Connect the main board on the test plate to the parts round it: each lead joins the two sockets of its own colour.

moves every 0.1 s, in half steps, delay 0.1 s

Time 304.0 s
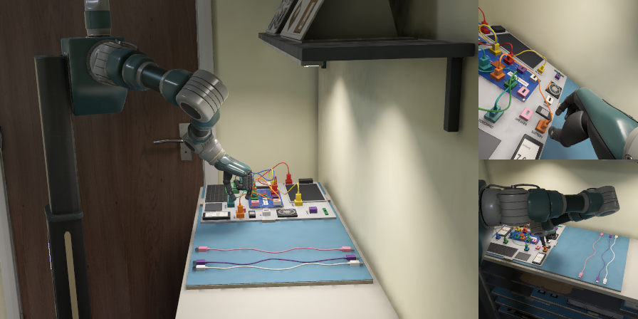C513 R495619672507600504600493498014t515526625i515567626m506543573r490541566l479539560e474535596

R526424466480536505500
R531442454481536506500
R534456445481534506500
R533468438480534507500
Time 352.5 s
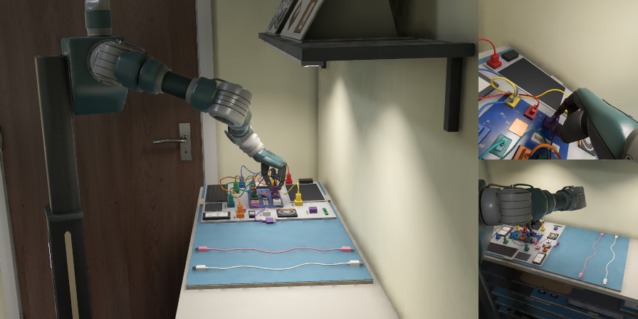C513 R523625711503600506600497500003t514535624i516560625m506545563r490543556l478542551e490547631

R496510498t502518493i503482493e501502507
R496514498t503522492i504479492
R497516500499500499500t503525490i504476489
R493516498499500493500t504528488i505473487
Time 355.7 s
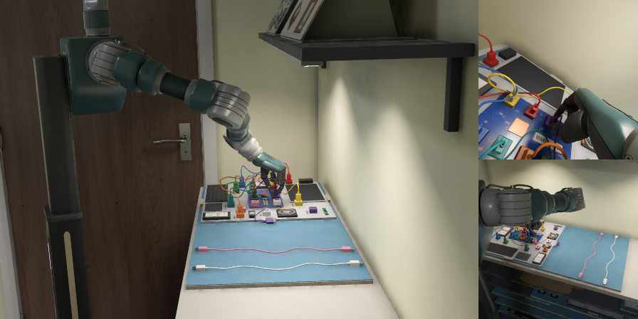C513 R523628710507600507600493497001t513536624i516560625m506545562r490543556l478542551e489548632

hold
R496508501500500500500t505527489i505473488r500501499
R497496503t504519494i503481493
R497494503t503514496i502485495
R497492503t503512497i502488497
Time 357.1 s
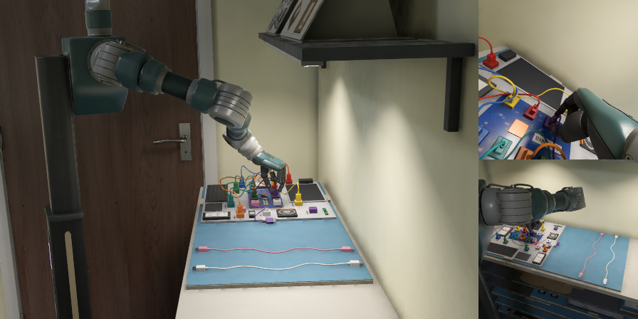C513 R523627710507600507600493497005t514533625i515562625m506544567r490541560l478541554e490548632

Rt500495500m500500502r500500502
Ri500502500m500500502l500500502
Rt500499500m500500502r500500502
Rm500500502r500500502
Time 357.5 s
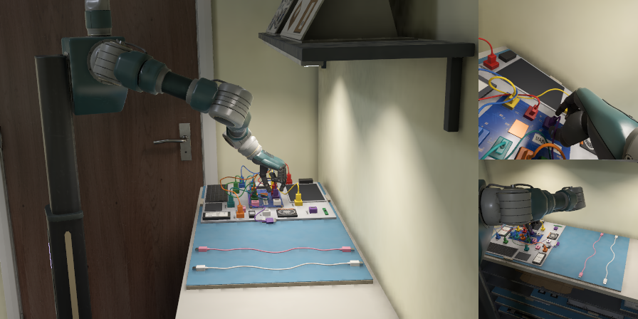C513 R523627710507600507600493497013t515527624i515567625m507544571r490541563l479539559e490547632

R497498500m500500502
R497492500r500500502
R497474500500498500500m500500502
R497454503497494500500
R499436501492484500500e509458486
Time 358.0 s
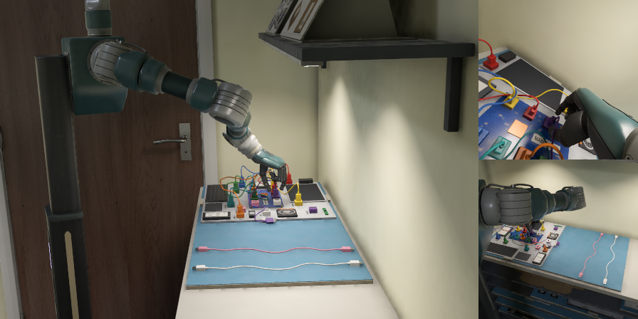C513 R523625710507600507600493498014t515527625i515567626m507544573r490541566l479539560e490546631

R497428500484474501500e511446485
R497428497482468500500e508444482
R495432494482466498500r500499500e504448478
R495436491482466498500
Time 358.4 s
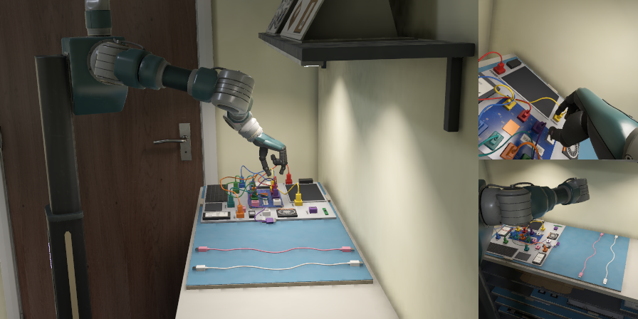C513 R523611710507600499599494515014t515527625i515567626m507544574r490541566l479539560e492537628

R494440487482466498500
R492444483483466496500
R491450475483468493500
R492460467483468493500
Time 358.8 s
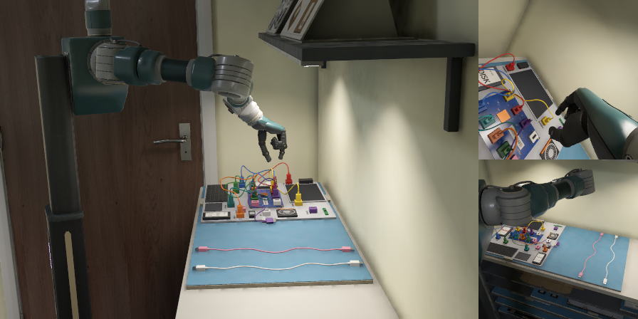C513 R522598706511599489592495540014t515527625i515567626m507544574r490540566l479539560e491527622

R491472460483466493500
R488486451485466492500e475476448
R487494450486466491500
R486498448485468489500
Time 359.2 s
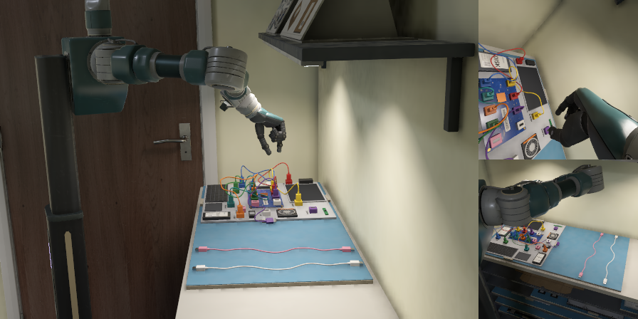C513 R521592698520596481579496561014t515527625i515567626m507544574r490540566l479539560e487522612

R486500448486468488500
R487502447486466488500
R487504447486466488500
R487508447488466487500
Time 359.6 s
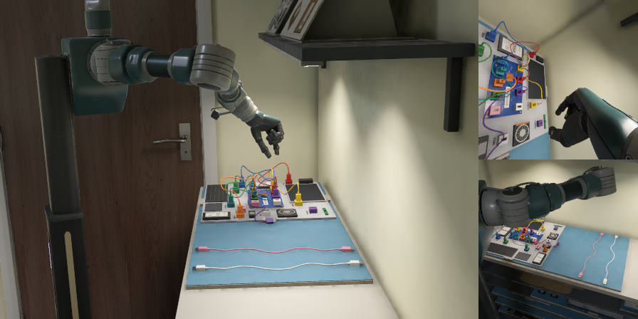C513 R519592686533592478562496579014t515527625i515567626m507544574r490540566l479539560e479520600

R486512448491466487500
R486518448492468485500
R487524450492468485500
R487532453492466485500
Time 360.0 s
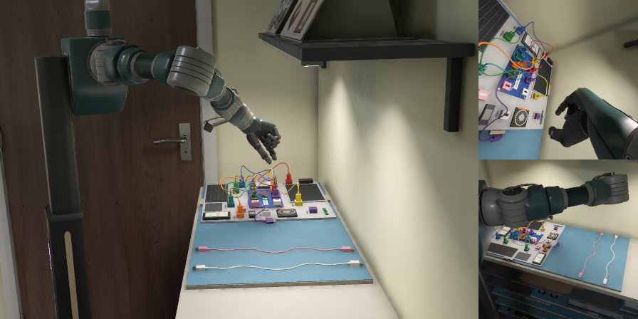C513 R517594675548586481541497591014t515527625i515567626m507544574r490540566l479539560e467521588

R488538454494466484500
R490546458495466483500
R489552461495468483500
R490552471497470484500
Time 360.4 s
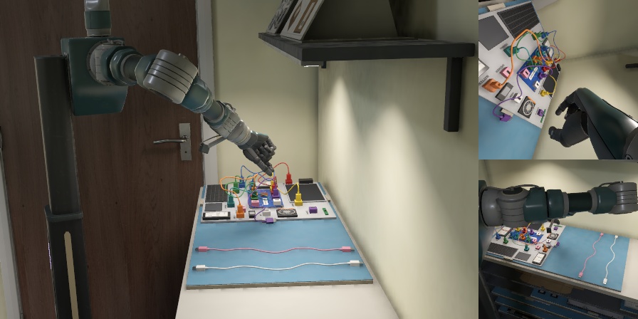C513 R516601666561579491517498598014t515527625i515567626m507544574r490540566l479539560e457523580

R491548478498474486500
R492544485499476487500
R493540490499480490500
R496534493499484493500
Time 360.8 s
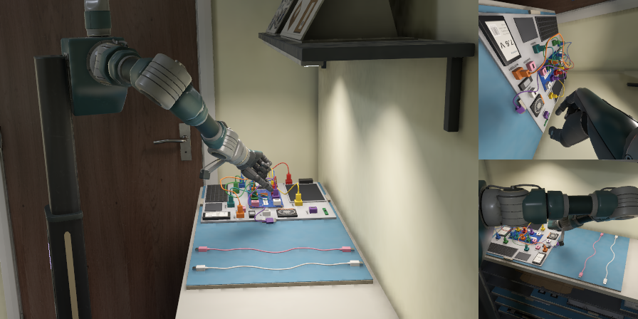C513 R515612661570572502498499600014t515527625i515567626m507544574r490540566l479539560e454526579

R496530496500486492500
R496534496502488493500
R495544497502490496500
R496548501500494497500
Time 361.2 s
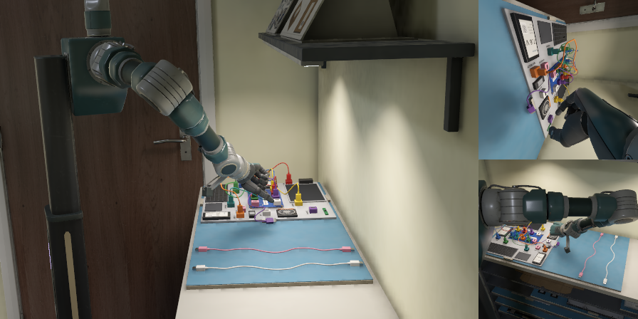C513 R515619659573568510487500599014t515527625i515567626m507544574r490540566l479539560e454530579

R496540504
R494526505
R494510503
hold
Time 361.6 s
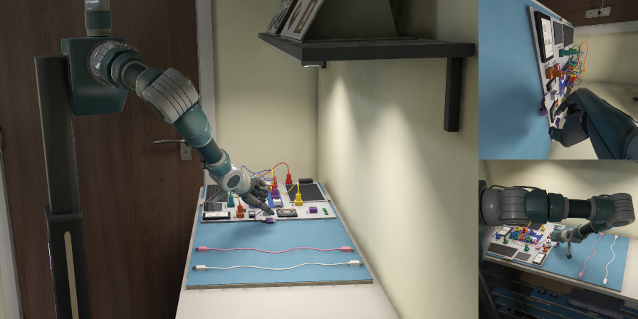C513 R515628659573567511485500599014t515527625i515567626m507544574r490540566l479539560e457534582

R497498503
hold
hold
R493506517
R490516528499502499500e507524510
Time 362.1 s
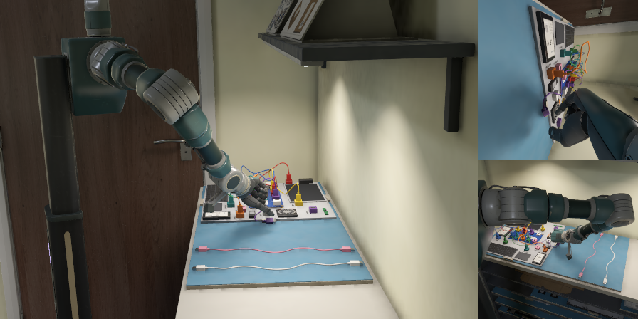C513 R515628659573567511485500599014t515527625i515567626m507544574r490540566l479539560e457534582

R489522526
R491522516
R495512507
hold
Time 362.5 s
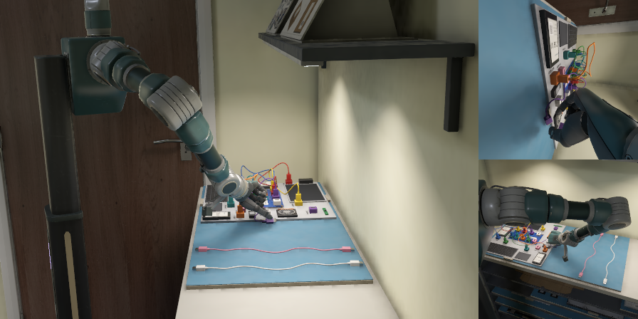C513 R514633663574567510486500599014t515527625i515567626m507544574r490540566l479539560e459539584

hold
hold
R497498494
R499498487
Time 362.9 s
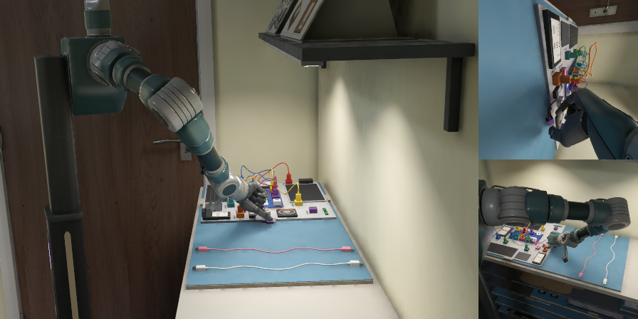C513 R514633663574567510486500599014t515527625i515567626m507544574r490540566l479539560e459539584

R500500482
R500502482
R498500489
Ri500499500
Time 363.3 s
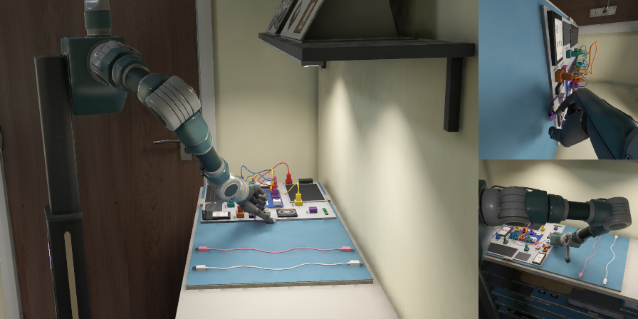C513 R514634659574567511486500599014t515527625i515567626m507544574r490540566l479539560e458538583

hold
hold
R499506499i500498500
R499510496
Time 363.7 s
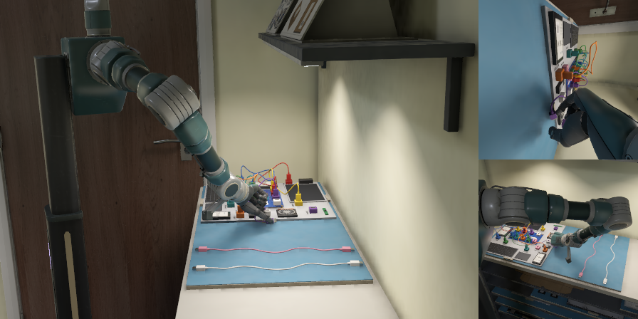C513 R514634658574567511486500599014t515527625i515568626m507544574r490540566l479539560e458538583

R497512497
R497514497i501496499
hold
R499510496i501493499
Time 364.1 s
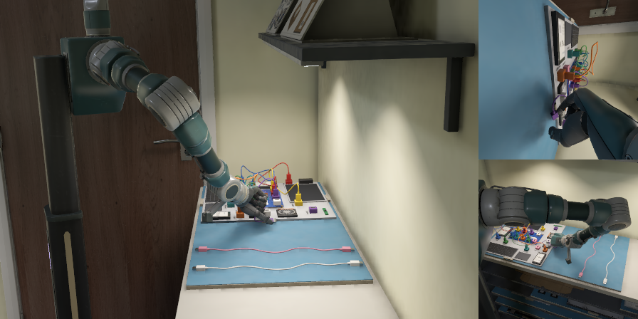C513 R514635659574566511486499599016t515527625i514571626m507544574r490540566l479539560e458539583

Ri502492499
Ri502491499
R499508496i502490498
R498502504i502489498
R498496510i502489498
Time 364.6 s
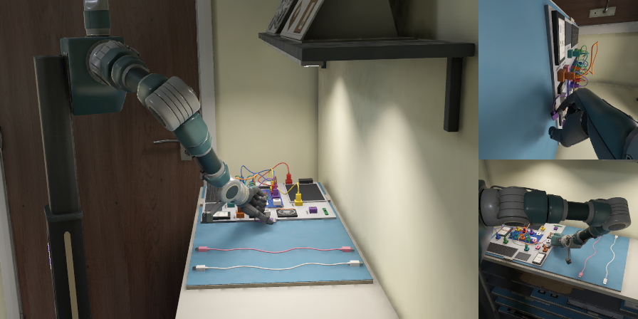C513 R514635659574566511486499599015t515527625i514570626m507544574r490540566l479539560e458539584

R497492511i502490498
R495488510
hold
Ri500499500
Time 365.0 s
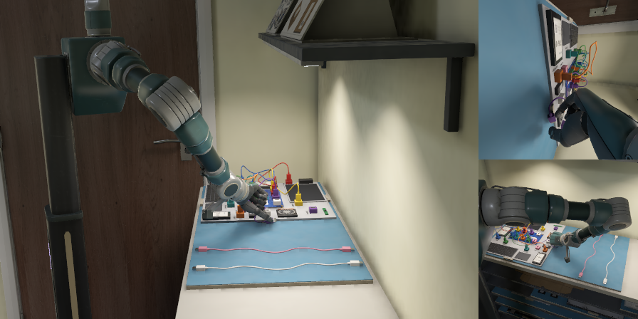C513 R514633660574567510486500599010t515527625i516560624m507544574r490540566l479539560e458539583

Ri499505502
Ri499506502
Ri499506501
hold
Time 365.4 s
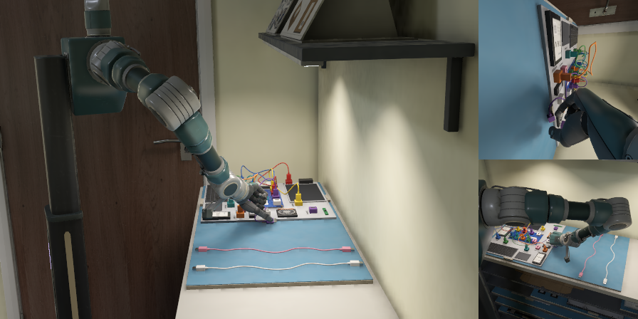C513 R514633660574567510486500599012t515527625i516563625m507544574r490540566l479539560e458538583

hold
R497496505
hold
hold
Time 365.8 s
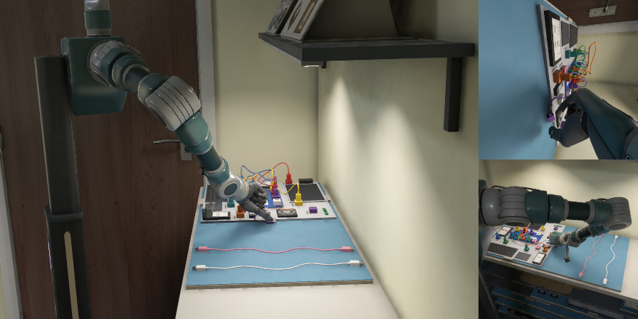C513 R514633661574567510486500599013t515527625i515566625m507544574r490540566l479539560e458538583

hold
hold
hold
R499502499
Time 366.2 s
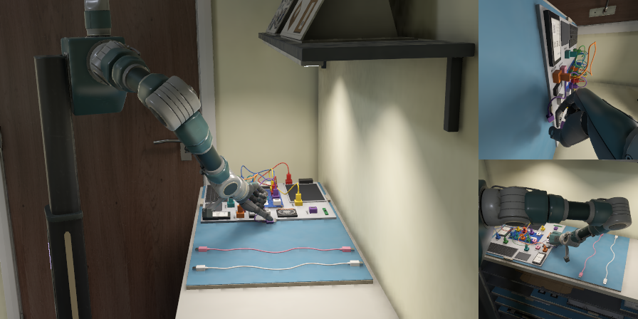C513 R514633661574567510486500599013t515527625i515566625m507544574r490540566l479539560e458538583

R502504496
R502500493
R500496492
R498494489
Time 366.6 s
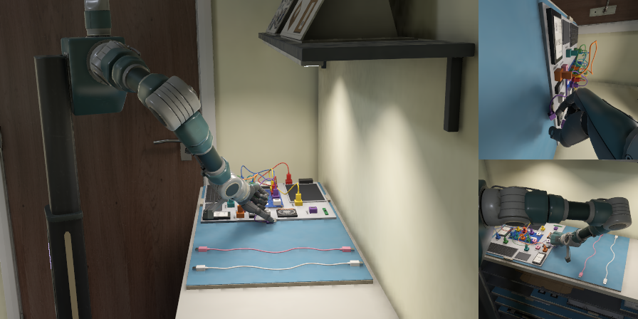C513 R515633659574567510486500599013t515527625i515567625m507544574r490540566l479539560e458538583

R498496489
hold
hold
hold
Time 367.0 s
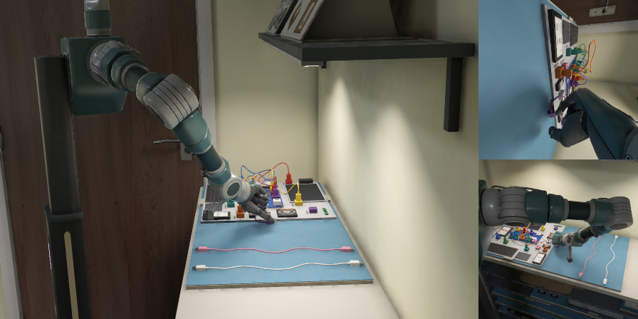C513 R515633657574567510486500599013t515527625i515567625m507544574r490540566l479539560e457537582

hold
hold
R497498497
R498498491
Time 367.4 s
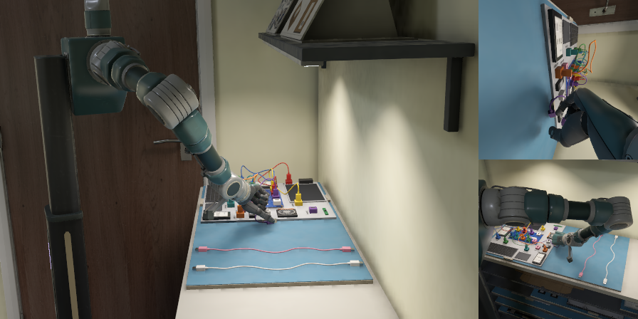C513 R515633657574567510486500599013t515527625i515567625m507544574r490540566l479539560e457537582

R498498489
R498500491
R497496497
R497492503
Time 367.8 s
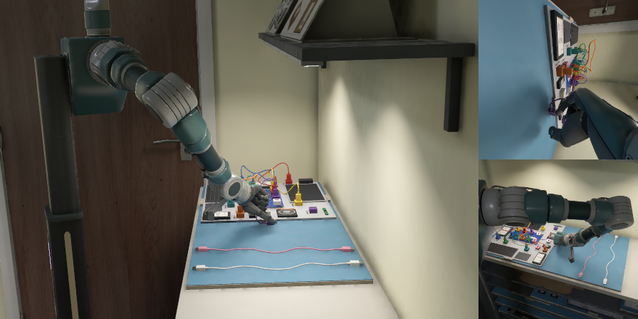C513 R515633655574567510486500599014t515527625i515567625m507544574r490540566l479539560e456536582

R495492515
R494498527
R494504527
R495506518
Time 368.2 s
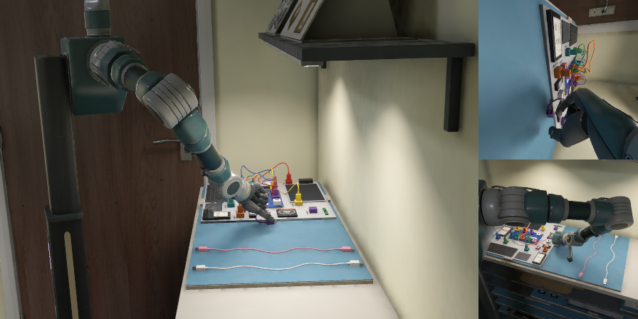C513 R515632658574567510486500599014t515527625i515567625m507544574r490540566l479539560e457537582

hold
hold
hold
hold
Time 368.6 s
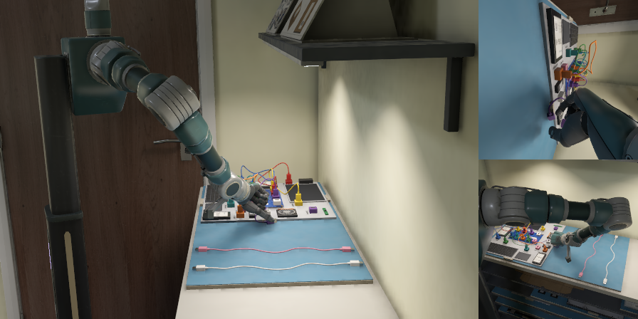C513 R515633659574567510486500599014t515527625i515567625m507544574r490540566l479539560e458538583

hold
hold
R494498503
hold
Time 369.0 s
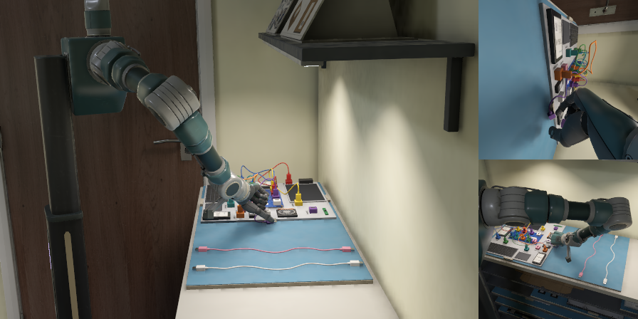C513 R515633659574567510486500599014t515527625i515567625m507544574r490540566l479539560e457538583

hold
hold
hold
hold
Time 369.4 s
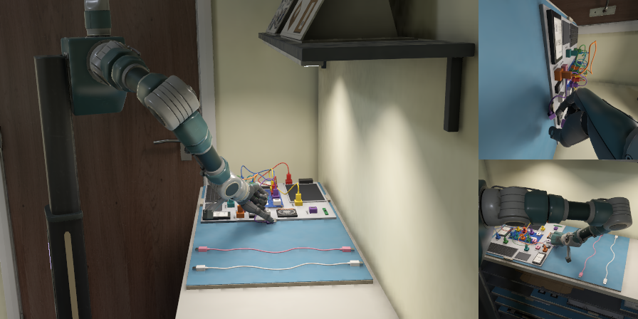C513 R515633659574567510486500599014t515527625i515567625m507544574r490540566l479539560e457538583

hold
R497498503508498503500t500501500i500499500
R497500505515494508500
R496500504522492510500i500499500
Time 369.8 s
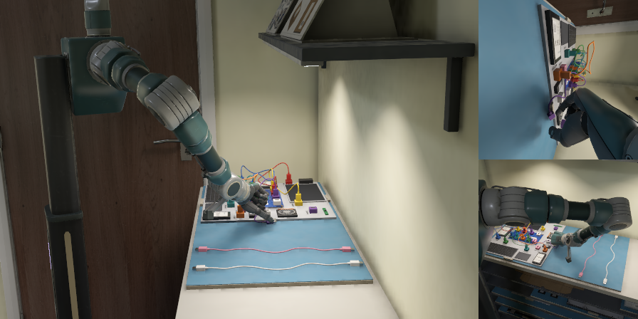C513 R515633659572568514485496599013t515527625i515566625m507544574r490540566l479539560e457538583

R496500504526490511500
R494502503527488516500
R494504503527488516500
R494504503523490514500
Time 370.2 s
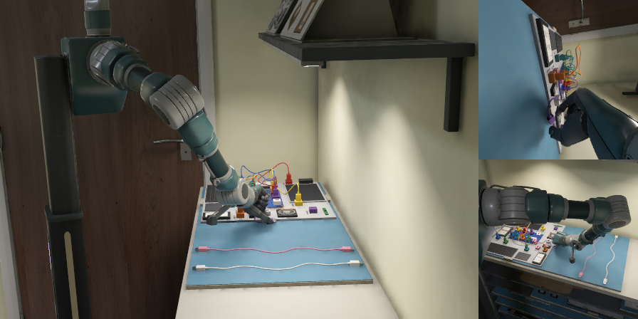C513 R514634660565569531479477595012t515528625i515566625m507544574r490540566l479539560e460538585

R496504501519492512500
R497504503
R497506503505498503500
R497504503
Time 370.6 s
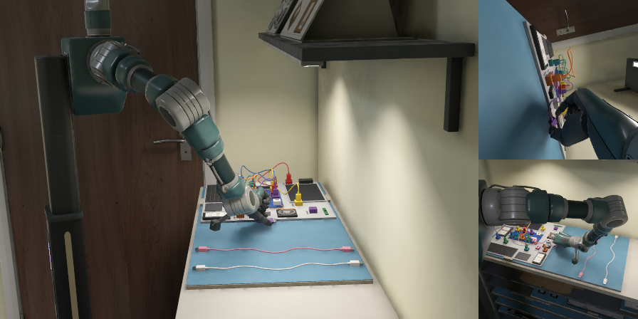C513 R514635660558569542476465591012t515528625i515566625m507544574r490540566l479539560e463540587

hold
Rt502500500
Rt502503500i500498500
R497502503t502505500i500495500
hold
